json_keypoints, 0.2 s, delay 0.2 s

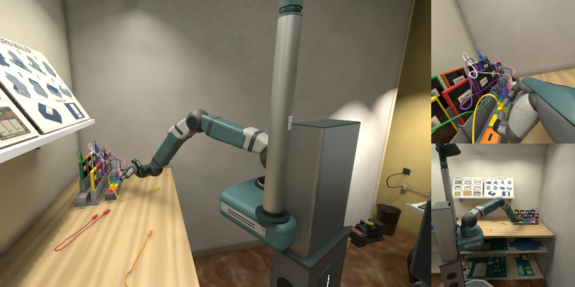R 781 341 83, 41 78 -48, 90 -43 7, 4, tips 17 33 107, 18 60 108, 7 45 62. Base. Camera -358 616 501, 76 -62 -20, -63 -78 3
{"arm": {"points": [732.5, 247.7, 140.7, 770.4, 346.0, 82.0, 792.3, 335.6, 83.8], "thumb": [16.9, 33.1, 106.7], "index": [18.1, 59.8, 107.6], "middle": [6.6, 44.8, 62.4]}, "base": [0.0, 0.0, 0.000]}

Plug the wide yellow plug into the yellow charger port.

{"arm": {"points": [758.1, 270.1, 114.5, 798.1, 370.7, 61.8, 816.1, 361.9, 62.5], "thumb": [18.2, 45.4, 100.6], "index": [20.4, 48.2, 100.5], "middle": [6.6, 44.9, 62.3]}}
